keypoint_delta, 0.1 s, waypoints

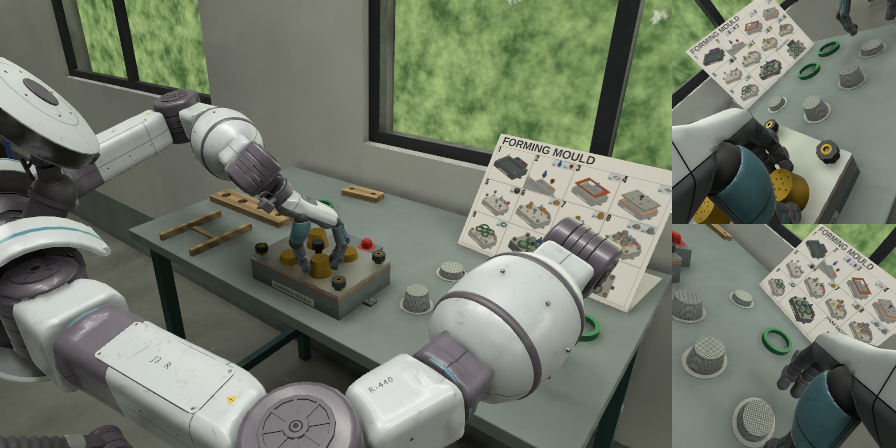R 333 571 719, 0 100 1, 36 -1 93, 64, tips 21 16 153, 34 100 155, 9 100 155. L -51 561 965, 1 100 0, -95 1 -32, 38, tips 21 -29 153, 34 -87 155, 9 -87 154. Base. Camera 1511, -1 44 90, 100 3 0

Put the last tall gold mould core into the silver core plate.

R493519507498501495502501504t500500500i500500500m500500500 L500502500512500504488500496t500500500i500499500 B500500500
